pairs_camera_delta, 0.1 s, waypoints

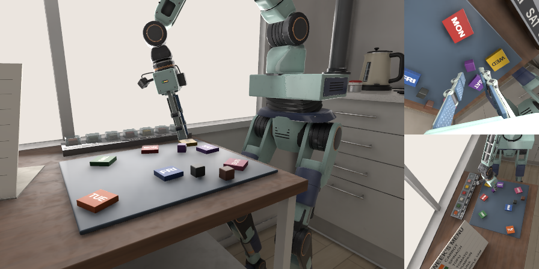R -61 -12 750, 25 94 22, 4 -23 97, 38. Base. Camera 235, 0 -97 -23

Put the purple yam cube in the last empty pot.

position x=+0 y=+10 z=+2 rotation rx=-0.1 ry=-0.1 rz=+0.0 | base forward=+0 left=+0 turn_left=+0.0
